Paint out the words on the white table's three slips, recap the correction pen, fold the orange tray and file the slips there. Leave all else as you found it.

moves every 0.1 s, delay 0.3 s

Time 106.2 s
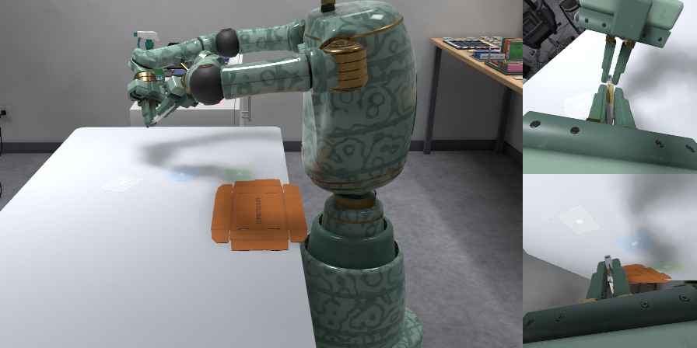C522 R416632672518572433564543564010e472583738 L424624670431569523564543564012e468582586

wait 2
L498502501
L496505501
L495506502
L494506501
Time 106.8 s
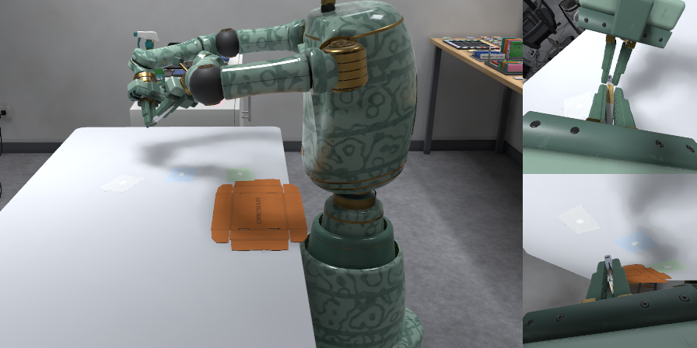C522 R416632672518572433564543564010e472583738 L423624670431569523564543563012e468583586

L495505501
hold
hold
L495505500
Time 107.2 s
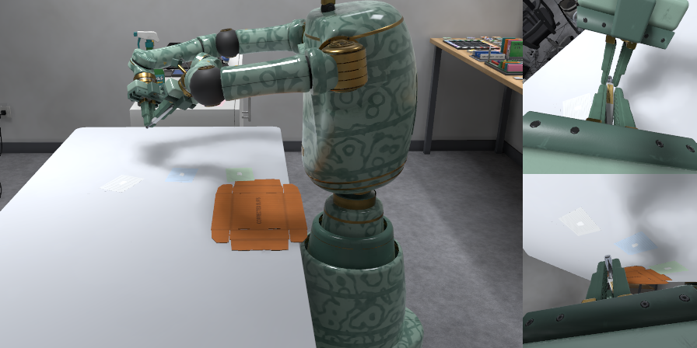C522 R415633673517573434564543564010e472583738 L422626671431569523565543563012e469584587

L493507501
hold
hold
hold
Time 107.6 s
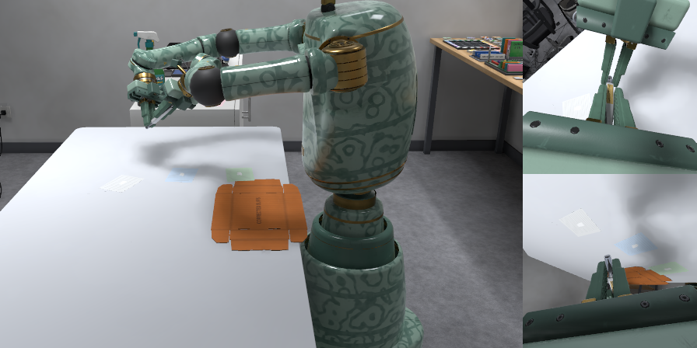C522 R415633673517573434564543564010e472583738 L422626672431569523564543563012e469584587

L500500498
L503497497500499500524
L503497498
hold
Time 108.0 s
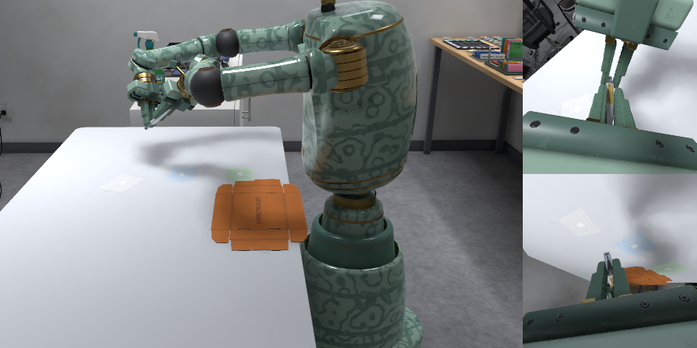C522 R415633673517573434564543564010e472583738 L421627672431569523564543563012e469584587

L501498500
L503496499
L513487496
L524476493
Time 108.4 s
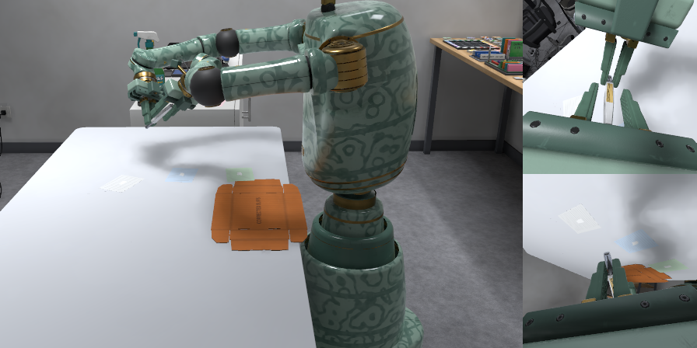C522 R416632672518572433564543564010e472583738 L422626671431569523564543564036e469584587

L529471491
L529471490
L529471490
L528473491
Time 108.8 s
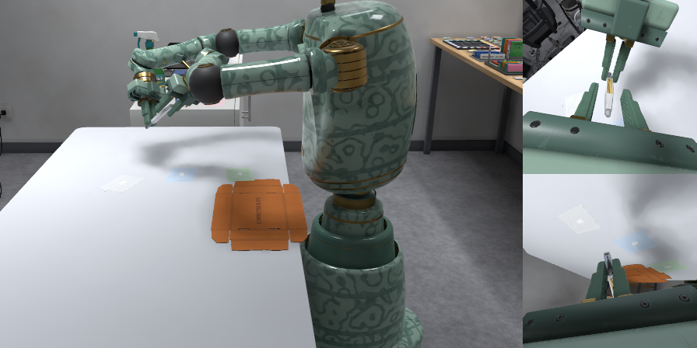C522 R416632672518572433564543564010e472583738 L429619669431569523564543564036e468579583

L518483495
L506494498
hold
hold
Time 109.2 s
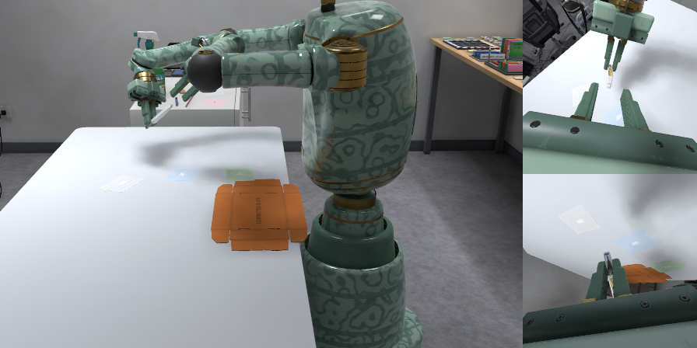C522 R416632672518572433564543564010e472583738 L440607665431569523564543564036e468571581

hold
R508505512504494504500e504504509 L505506480498500495500
R514511525507489509500e508505519 L509514459496500489500
R515512528508487510500 L511516450496500487500
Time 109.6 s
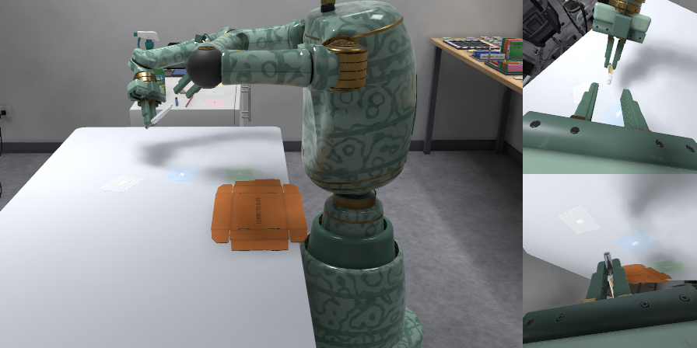C522 R416632672518572433564543564010e472583738 L441607665431569523564543564036e468571581

R516511529509487510500 L512516450496500487500
R516512529509487510500 L512516450496500487500
R515512530508487510500 L512516450496500487500
R515512530509487510500 L512516449495500487500
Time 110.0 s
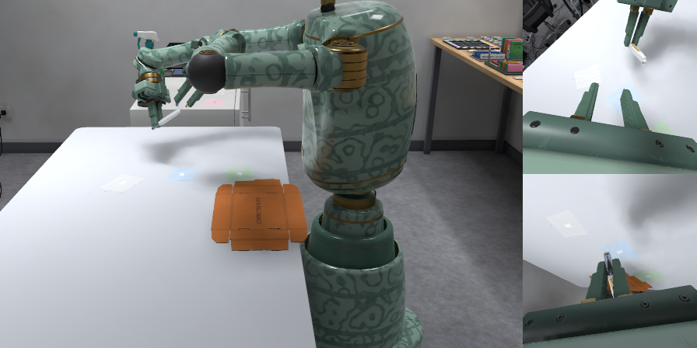C522 R421637682518581444547543577010e476584747 L444613648442579519570536562036e472572563

R515511529509488510500 L512516450495500487500
R515512529509488511500 L512516450495500486500
R514512529508487510500 L512516451496500486500
R514512529508487510500 L512516450496500486500
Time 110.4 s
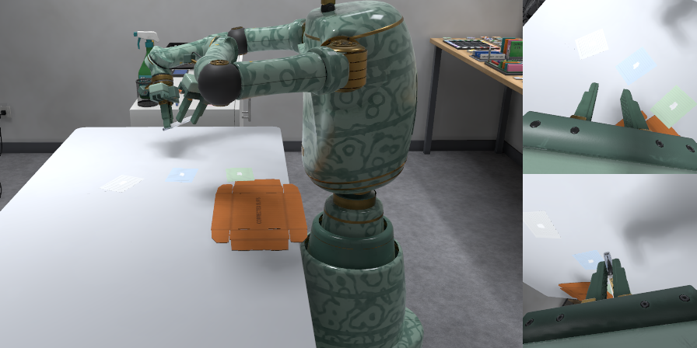C522 R427642693515589457528539588010e481584754 L448619629456588515575528560036e478574549

R514511529509488510500 L512515450495500487500
R514510529509488510500 L512515450495499487500
R514511529509487510500 L512515450495499487500
R514511529509487510500 L512515449495500487500
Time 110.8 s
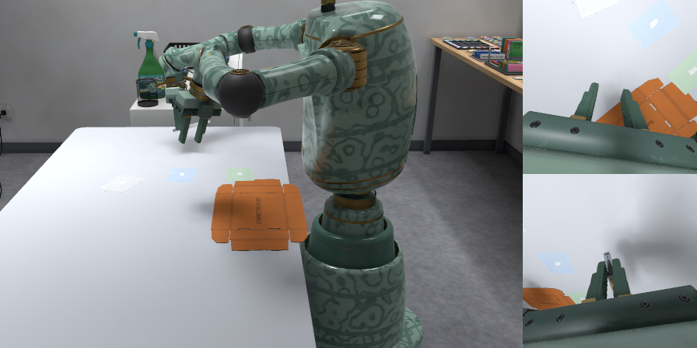C522 R433647706506595471504529596010e489584764 L453626607475596509580515558036e490575534

R513510528508488510500 L511513454496500488500
R513512528508488510500 L507507472497500493500
R512513526508489509500 L503502491
R508518518505493506500
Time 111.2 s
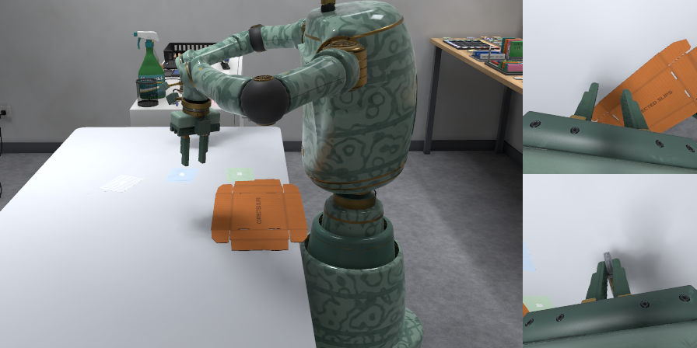C522 R439652719495599484482515597010e498584772 L457633585494600502582504558036e502576524

R505522509503496503500
R502515503
hold
hold
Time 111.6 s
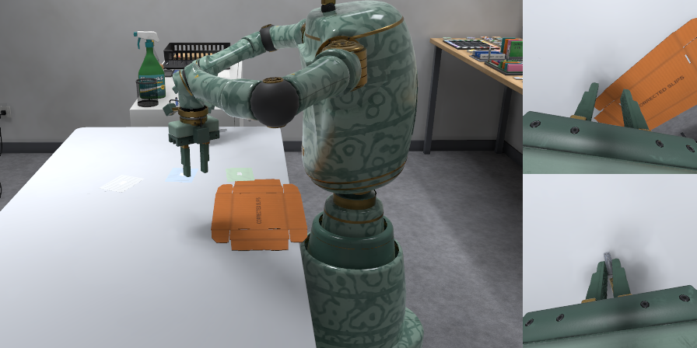C522 R444660730484599494466501594010e507586777 L459635578500600500582500558036e505576522

hold
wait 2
R500501500
R500504500
R501505500
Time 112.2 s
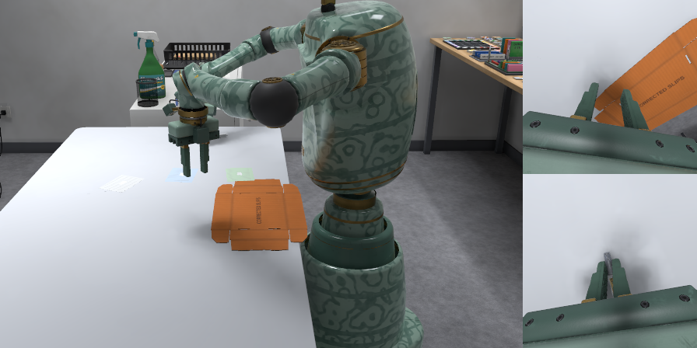C522 R444663730484598494465500594010e507587777 L459635578500600500582500558036e505576522

R501505500
R500504500
R500499500
hold
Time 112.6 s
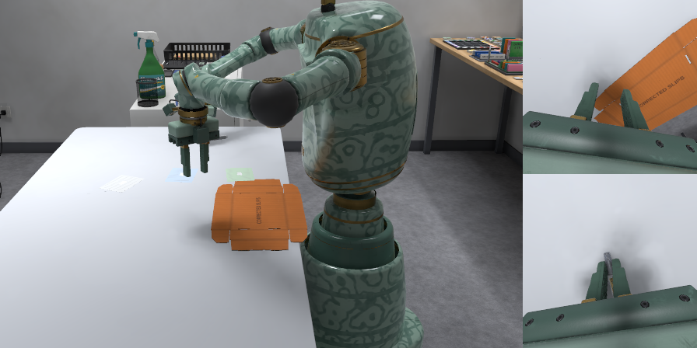C522 R444664730484599494465500594010e507587777 L459635578500600500582500558036e505576522

hold
hold
hold
hold
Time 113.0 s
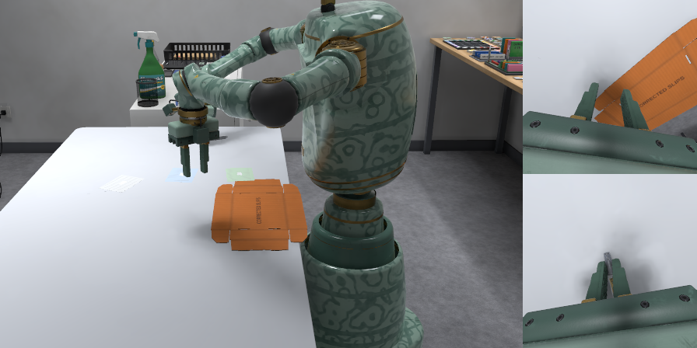C522 R444664730484599494465500594010e507588777 L459635578500600500582500558036e505576522

R501500500500500500510
R501500500500500500508
hold
R500499500
R500499500500500501518
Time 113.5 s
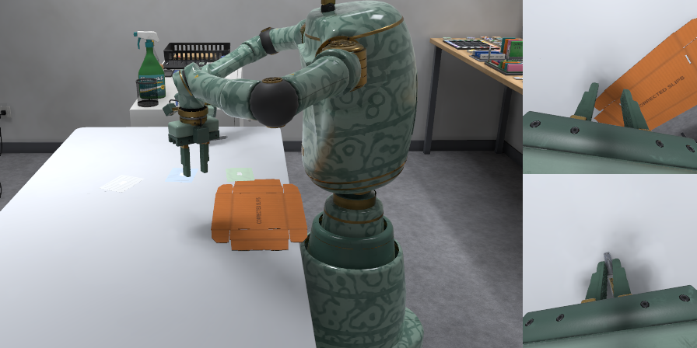C522 R444664730484599494465500594020e507588777 L459635578500600500582500558036e505576522

hold
R500499500500500500500
hold
hold
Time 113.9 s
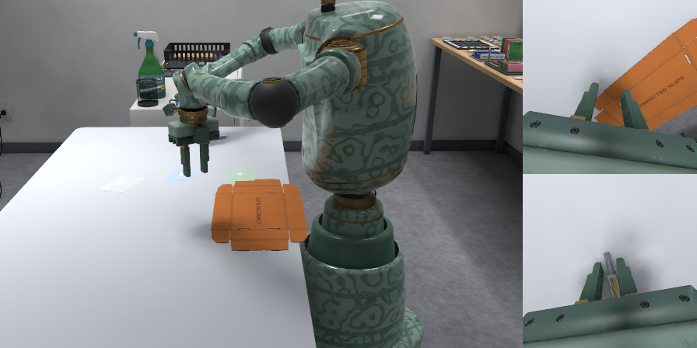C522 R444664730483598494465499594036e507587777 L459635578500600500582500558036e505576522

hold
R501481500
R501462500
R501454500
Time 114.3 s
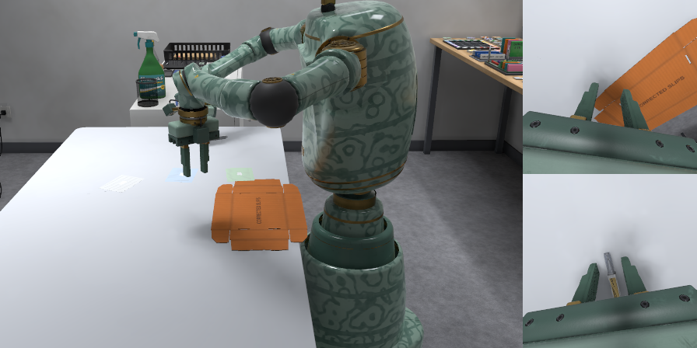C522 R444664730483598494465499594036e507587777 L459635578500600500582500558036e505576522

R500458500
R500475500
R500492500
hold
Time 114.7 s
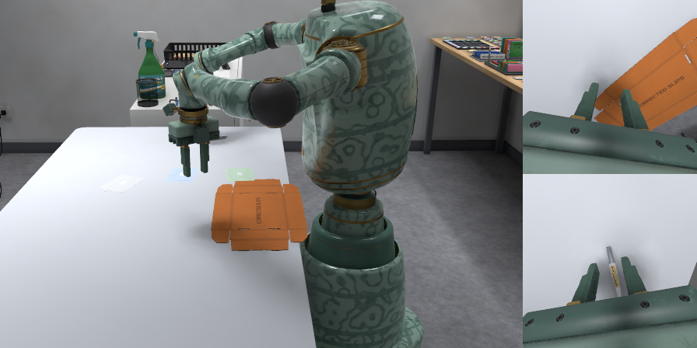C522 R444647730483598494465499594036e509581779 L459635578500600500582500558036e505576522

hold
hold
B500499505
B499497513
B497496522
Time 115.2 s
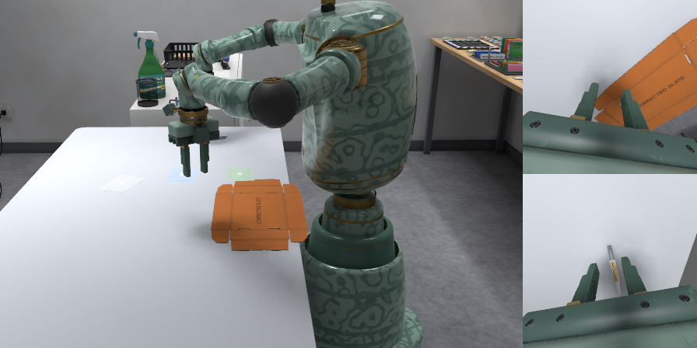C522 R444645730483598494465499594036e509581779 L459635578500600500582500558036e505576522

B496494531
B496492540
B496491548
B495489555
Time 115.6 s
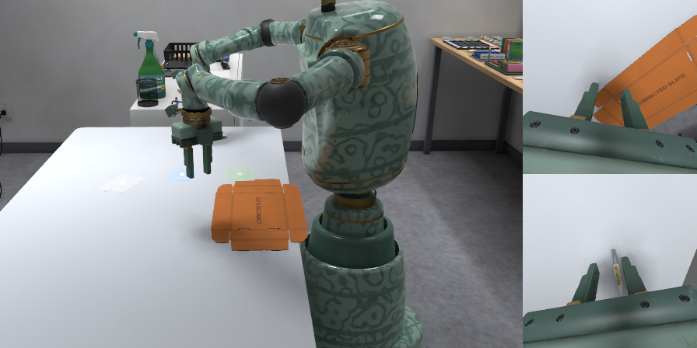C522 R442645727484598494462499592036e505581778 L462635575500600500579500561036e510576521

B494488562
B494487568
B494486572
B493485575
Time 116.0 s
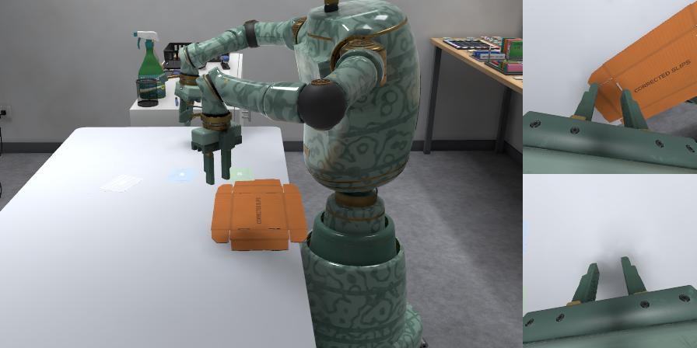C522 R433645710485598491447499585036e484581769 L478635564500600500568500573036e538576518

B493484578
B493484581
B493484580
B492484580
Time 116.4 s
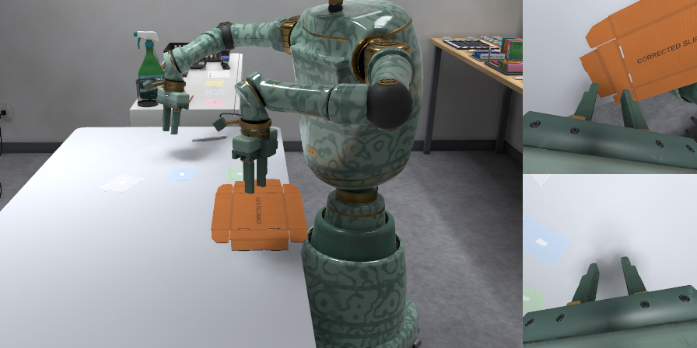C522 R425645684487598488429499571036e461581753 L502635552500600500550500586036e571576521

B493485577
B493486574
B494486572
B494487566
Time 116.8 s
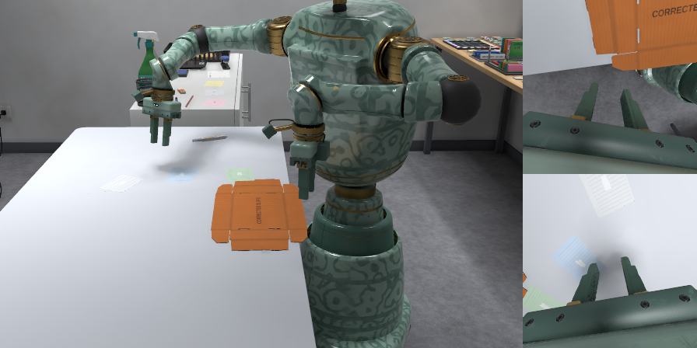C522 R424645656490598485414499551036e442581732 L530635547500600500528500596036e605576533

B494488561
B495489554
B496491547
B496493538
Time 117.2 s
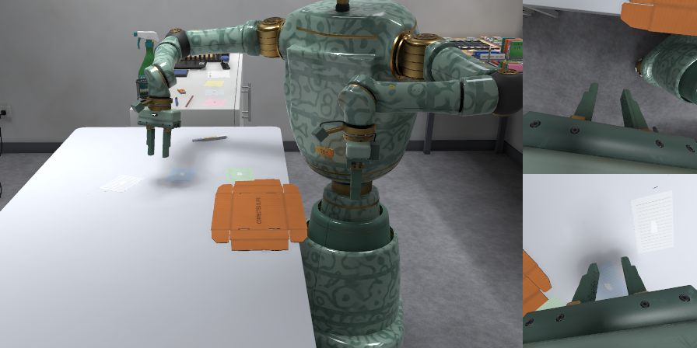C522 R427645634493598484406499534036e432581715 L553635547500600500509500600036e625576545

B497494529
B498496521
B499498511
hold
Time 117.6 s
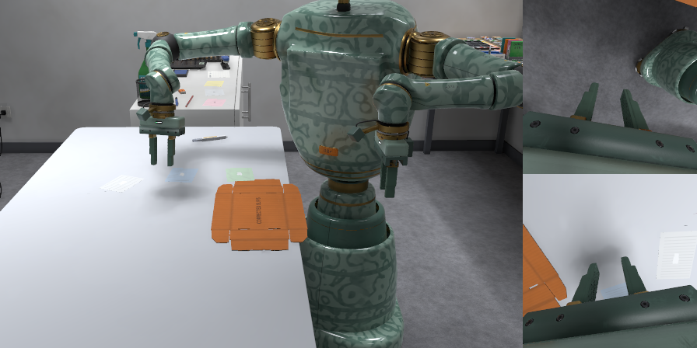C522 R433645617496598483402499519036e425581697 L571635550500600500493500600036e643576561

hold
hold
hold
R509499498501493501503 L495501500497507503500
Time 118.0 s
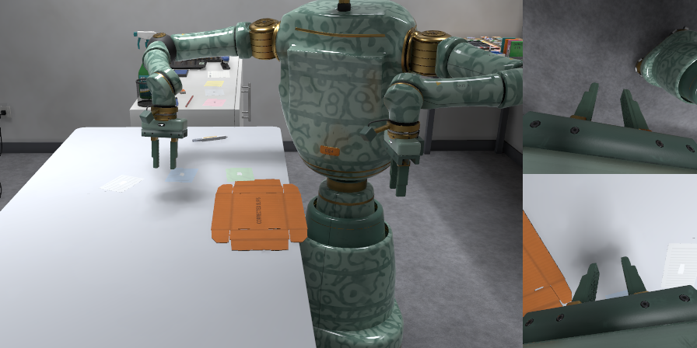C522 R435645614496598483401499516036e424581694 L574635551500600500490500600036e645576563

R517499496501485501505 L490503500494513505500
R521499495501482501500 L488504500493516506500
R521500496502482501503 L487503501494516506503
R520500496502482501500 L487502501493516506500
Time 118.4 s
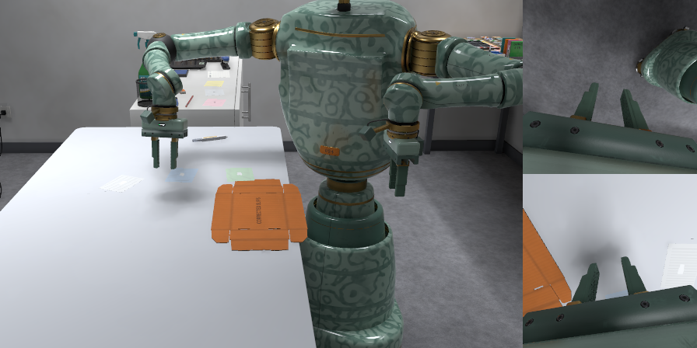C522 R436645613497599483401499513036e424581694 L573635551498600498495502600036e645577563

R520499495501482501503 L488503501493515506500
R520499495501482501500 L488503501493515506500
R520499496502483501500 L487503501494516506500
R520499496502483501500 L487503501494516506500
